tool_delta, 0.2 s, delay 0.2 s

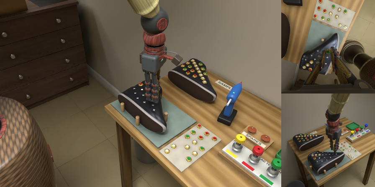R 49 547 673, 3 100 -2, -47 0 -88, 19. Camera 694, 0 63 78, 100 0 0

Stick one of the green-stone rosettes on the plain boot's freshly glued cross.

R420437507500500512496
